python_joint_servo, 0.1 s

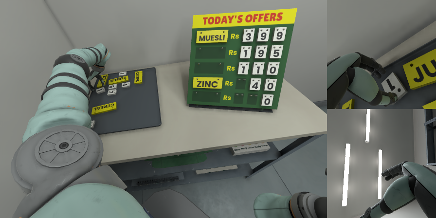R joints 10 11 -36 132 -134 -68 -128, 289 -112 315, 15 44 88, 5 -90 44, 81, tips 13 -10 103, 18 89 104, 3 90 105. L joints 74 83 -108 34 -112 105 -94, 332 759 37, 0 0 -100, 90 -43 0, 43, tips 13 -12 105, 18 -67 106, 4 -67 105. Torso joints 212. Base. Head 39 42. Camera 141 55 481, 46 47 -76, 62 -78 -10
right.servo_j([0.179, 0.195, -0.623, 2.300, -2.338, -1.185, -2.235])
right.gripper.move(0.081)
right.move_thumb(0.013, -0.010, 0.103)
right.move_index(0.018, 0.089, 0.104)
right.move_middle(0.003, 0.090, 0.105)
left.servo_j([1.290, 1.452, -1.892, 0.591, -1.947, 1.836, -1.643])
left.gripper.move(0.043)
left.move_thumb(0.013, -0.012, 0.105)
left.move_index(0.018, -0.067, 0.106)
left.move_middle(0.004, -0.067, 0.105)
torso.move(0.212)
base.move(0.000, 0.000, 0.000)
head.move(0.680, 0.733)

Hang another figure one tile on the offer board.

left.servo_j([1.287, 1.455, -1.888, 0.611, -1.946, 1.829, -1.622])
left.gripper.move(0.057)
left.move_thumb(0.013, -0.004, 0.105)
left.move_index(0.018, -0.074, 0.106)
left.move_middle(0.004, -0.074, 0.105)
